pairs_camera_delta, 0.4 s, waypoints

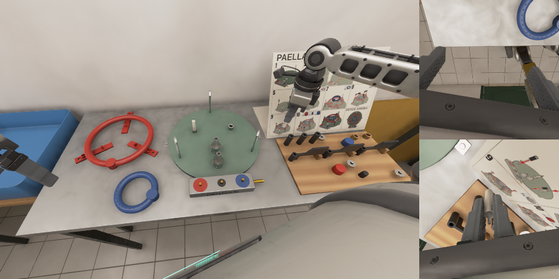R 275 -78 548, 0 62 78, 45 -70 56, 11. L -358 67 297, 0 62 78, 99 11 -9, 110. Base. Head -22 52. Camera 1341, 0 -62 -78

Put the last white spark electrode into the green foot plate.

R: position x=-158 y=-13 z=+25 rotation rx=-0.2 ry=+3.7 rz=+4.7 grip=-3 | L: position x=+0 y=+1 z=+0 | base forward=+0 left=+0 turn_left=+0.0
